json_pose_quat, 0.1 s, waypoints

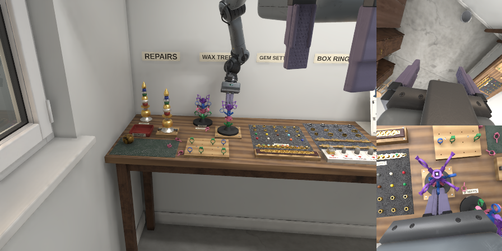R -49 -616 124, 21 41 -89, 95 -29 9, 6. L 292 448 562, 0 0 -100, 0 -100 0, 94. Base. Camera 514 715 628, -23 -89 -39, -97 25 -1
{"right": {"position": [-0.049, -0.616, 0.124], "rotation": [0.105, -0.772, -0.589, -0.215], "gripper": 0.006}, "left": {"position": [0.292, 0.448, 0.562], "rotation": [0.000, -1.000, 0.001, 0.000], "gripper": 0.094}, "base": [0.000, 0.000, 0.000]}

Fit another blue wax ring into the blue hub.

{"right": {"rotation": [0.110, -0.769, -0.591, -0.219], "gripper": 0.013}, "left": {"position": [0.292, 0.448, 0.561]}}
